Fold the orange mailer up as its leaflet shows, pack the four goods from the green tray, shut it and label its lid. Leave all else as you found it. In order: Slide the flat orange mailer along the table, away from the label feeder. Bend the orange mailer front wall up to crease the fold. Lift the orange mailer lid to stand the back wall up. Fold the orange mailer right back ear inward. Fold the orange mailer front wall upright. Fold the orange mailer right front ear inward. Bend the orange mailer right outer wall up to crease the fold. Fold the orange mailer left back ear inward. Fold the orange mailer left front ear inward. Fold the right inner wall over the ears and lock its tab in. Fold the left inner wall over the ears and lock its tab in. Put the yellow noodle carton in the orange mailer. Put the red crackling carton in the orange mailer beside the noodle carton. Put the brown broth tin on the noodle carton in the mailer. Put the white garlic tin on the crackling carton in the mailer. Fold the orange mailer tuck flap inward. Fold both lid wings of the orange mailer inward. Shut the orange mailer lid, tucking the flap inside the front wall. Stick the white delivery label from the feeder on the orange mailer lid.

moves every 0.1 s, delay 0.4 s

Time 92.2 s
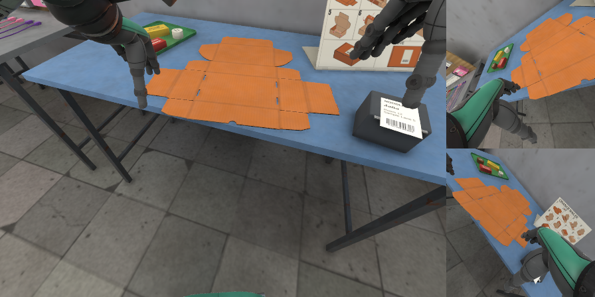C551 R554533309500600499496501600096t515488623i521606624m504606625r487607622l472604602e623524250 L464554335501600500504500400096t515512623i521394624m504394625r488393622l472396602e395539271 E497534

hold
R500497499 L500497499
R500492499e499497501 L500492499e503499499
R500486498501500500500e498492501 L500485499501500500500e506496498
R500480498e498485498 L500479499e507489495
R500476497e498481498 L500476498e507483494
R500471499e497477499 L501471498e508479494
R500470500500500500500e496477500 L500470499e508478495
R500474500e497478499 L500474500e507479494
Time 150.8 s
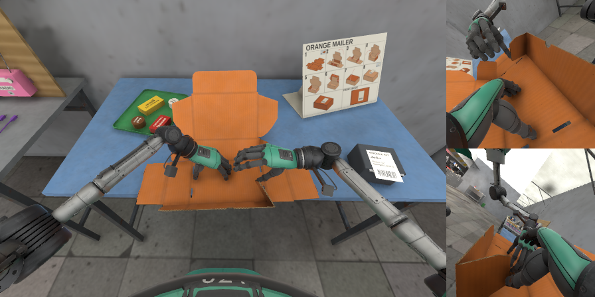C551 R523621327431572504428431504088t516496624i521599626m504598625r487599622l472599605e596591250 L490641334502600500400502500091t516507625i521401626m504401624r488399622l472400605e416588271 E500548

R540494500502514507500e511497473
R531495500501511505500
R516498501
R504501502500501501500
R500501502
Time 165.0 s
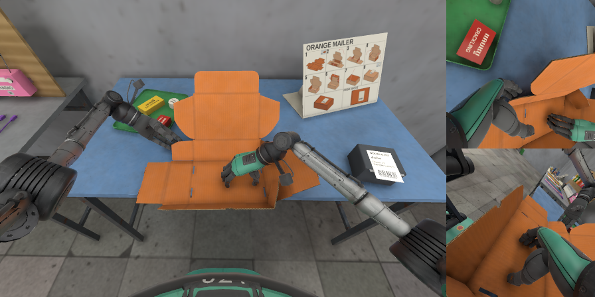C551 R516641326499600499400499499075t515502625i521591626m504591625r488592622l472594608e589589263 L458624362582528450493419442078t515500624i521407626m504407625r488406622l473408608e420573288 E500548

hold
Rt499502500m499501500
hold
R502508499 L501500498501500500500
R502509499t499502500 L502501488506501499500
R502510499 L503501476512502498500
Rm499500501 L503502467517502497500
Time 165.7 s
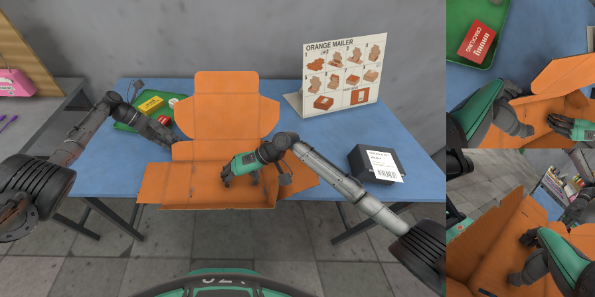C551 R516642327499600499400499499076t516501624i521591626m505592625r488592622l472594608e589589264 L458624362582529450493419442078t515500624i521407626m504407625r488406622l473408608e420573288 E500548

Rt499503501 L503502462521501497500
L503503458524500496500
Rt499504501 L504503457526499496500i499501500e472516429
L507504458526498496500
Rm500501501 L513505462526496496500i499502500m500502500
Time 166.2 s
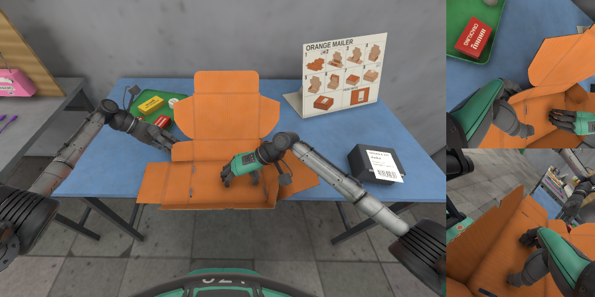C551 R516642327499600499400499499076t515500624i521591626m504592625r488592622l472594608e589590264 L458624352582536455490431428079t515500624i522406626m504406625r488406622l473408608e408585268 E500548

Rt499505501m500502501 L522506470524494497500m500501500
L531507480521493499500i500504500
L537506491516493500500
L540504500511495500500
Rt499505500 L539503508507495500500
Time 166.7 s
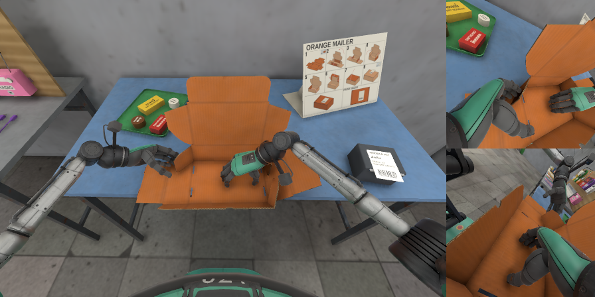C551 R516641327499600499400499499076t515500624i521591626m504591625r488592622l472594608e589589264 L460626334585547475491466406079t515500624i521405625m504406625r488406622l473408608e399590241 E500548

Rt500504500i500499500m500499500 L536504517505493500500
Rt500506500i499497500 L528504522502492501500i501500501
L520502523497492501500
Ri500499500 L511500519495494501500
Rt500505501 Li500499500
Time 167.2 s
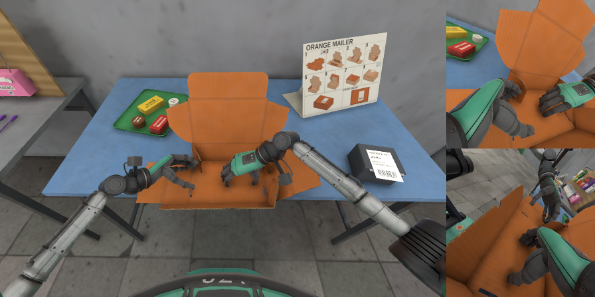C551 R516641327499600499400499499076t515501625i521591626m504592625r488592622l472594608e589589264 L477628330586550497502492400077t515500624i520408625m504407625r488406622l473408608e407596228 E500548

Rt500504501i500501500 Lm500499500
Ri500501500m500499500 L500501501500499500500
Rt500503500i500501500 L497498494500503501500
Ri500501500 L492493481501509504500
L486486472501511508500
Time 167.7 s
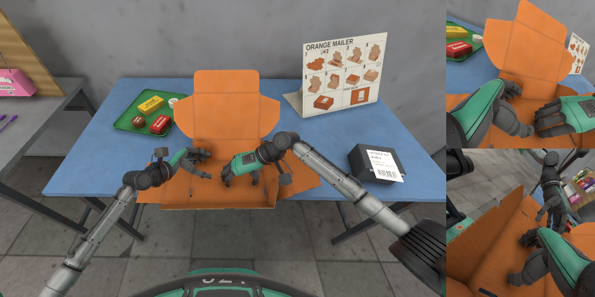C551 R516641327499600499400499499075t515501624i521589626m504592625r488592622l472594608e589589264 L486629339586551505512489401077t515500624i521408626m504407625r488407622l473408608e418601233 E500548

Rt499503501 L484479470500508511500i500499499
Ri500501500 L484473473500505514500
Rt499503501 L485471475499503515500i500499500
L489476481499502513500
R503511499t500504500 L494487491
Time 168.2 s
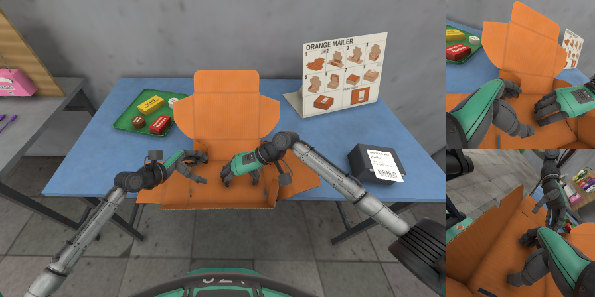C551 R516641327499600499400499499075t516501624i521590626m504592625r488592622l472594608e589589264 L482625330582557498504491400078t515500624i521407626m504407625r488406622l473408608e409597228 E500548

Rt500506500i500499500
Ri500498500
Rt500505501i500499500
hold
Rt500504501
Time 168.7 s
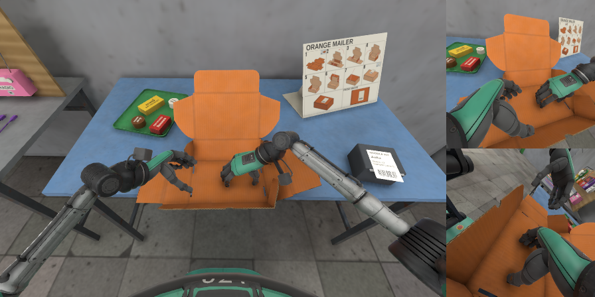C551 R516641327499600499400499499076t515501624i521591626m504591625r488592622l472594608e589589264 L476616321570572495501491400078t515500624i521406626m504407625r488406622l473408608e402593225 E500548

Rt500503500
L501501503
Ri500501500
hold
Rt499502501
hold
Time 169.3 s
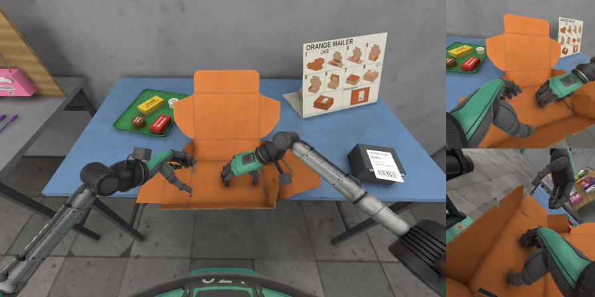C551 R516641327499600499400499499075t516501624i521590625m504592625r488592622l472594608e589589264 L476616321570571494501491400078t515500624i521406626m504407625r488406622l473408608e402593226 E500548

L499501498501502499500t500501500i500499500m500499500r500498500l499496498
L494506483504508495500e486486482
L488510468509515491500t500502500i500498500m500498500r500498500l499495498e474473469
L486512465516515492500t500502500
Rt499504500i500499500 L487511470521512495500r500499500e479470470
L490511476524509498500t500502500i500499500m500498500r500498500l500496498e494481470
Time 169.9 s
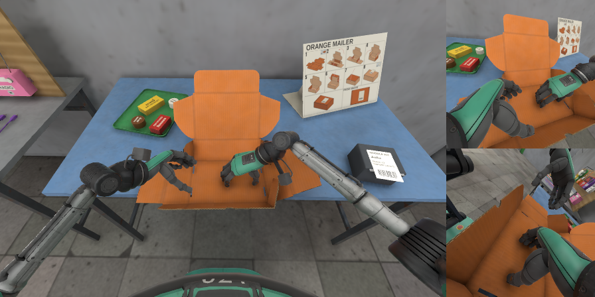C551 R515641327499600499400499499076t516500624i521591626m504591625r488592622l472594608e589589264 L475616318571570493497494400080t515500624i521406626m504406625r488405622l473408608e400591223 E500548

L492511482528507502500e524504460
L493510488532506504500i500499500m500498500e549521456
L494509493534505507500
Rt500503501 L495508498534505509500t500501500i500499500m500499500r500499500l499496498
L495508502533504511500
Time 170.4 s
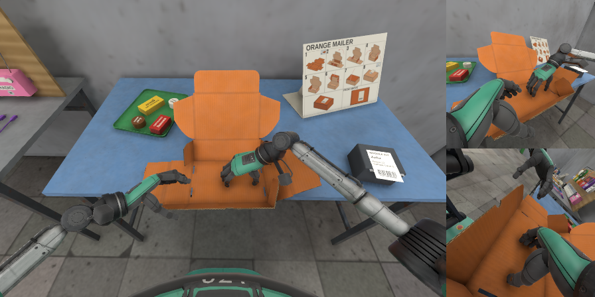C551 R516642327499600499400499499076t516500624i521591625m504591625r488592622l472594608e589590264 L469622304574567503477530407085t515503624i521403626m504403625r488403622l473405607e396581206 E500548

L494508505533504512500i500499500m500499500r500499500
Ri500501500 L494507506532504513500r500499500
L495506512527504512500
L497504524515504509500
L501503536503506505500
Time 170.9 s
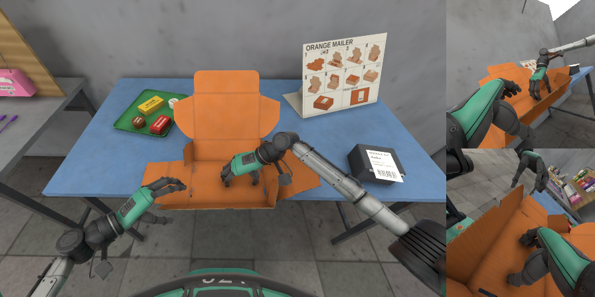C551 R516642327499600499400499499076t515500624i521590625m504591625r488592622l472594608e589590264 L465626304565566537463570439088t515505624i521402626m504402625r488402622l473405607e420591194 E500548

L506501540497509504500
L512498538497513505500
L519493534497516505500
L525490527497519505500e480502556
L530489518498521504500e485500553
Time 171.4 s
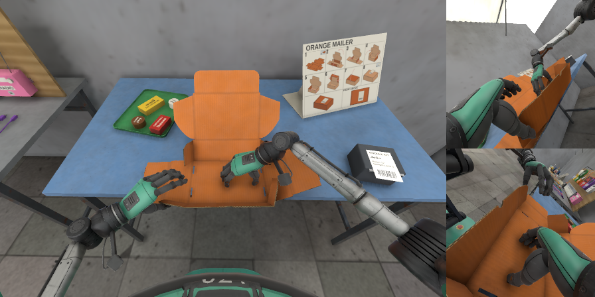C551 R516642327500600500400500499076t515501624i521591626m504591625r488592622l472594608e589590264 L464628314561564547450577461089t515505624i521402626m504402625r488401622l473405607e423597202 E500548

L532490508498522504500
L535493499499522504500
L535496492499520505500t499498501
L534499485499517505500t500497501
L530501480499514505500
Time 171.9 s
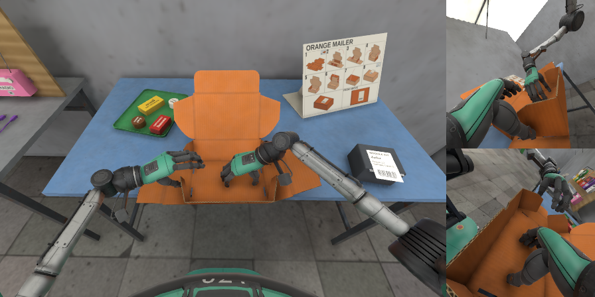C551 R516641327500600499400500499076t516500624i521591626m504591625r488592622l472594608e589589264 L478623326568571521433571479090t515506624i521402626m504402625r488401622l473405607e413599234 E500548

L524503476499512506500
Ri500499500 L516503478499509506500
L508502487t501498500
hold
Lt502499500
